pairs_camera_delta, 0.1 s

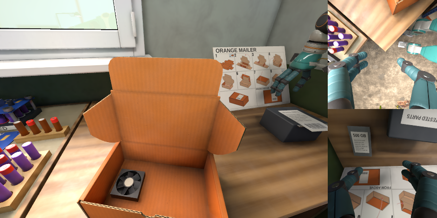R 506 -79 519, -1 79 61, -97 14 -19, 89, tips 0 -54 146, 12 53 147, -12 53 147. L -248 139 92, 4 80 60, 79 34 -51, 67, tips 0 43 145, 12 -42 146, -12 -41 146. Base. Head -46 30. Camera 309, 0 -87 -50

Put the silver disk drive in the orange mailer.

R: position x=+48 y=+1 z=-10 rotation rx=-4.0 ry=+2.6 rz=+1.5 thumb thumb_x=+0 thumb_y=+0 thumb_z=+0 index index_x=+0 index_y=+0 index_z=+0 middle middle_x=+0 middle_y=+0 middle_z=+0 | L: position x=+0 y=+0 z=+0 grip=+1 thumb thumb_x=+0 thumb_y=+0 thumb_z=+0 index index_x=+0 index_y=+0 index_z=+0 middle middle_x=+0 middle_y=+0 middle_z=+0
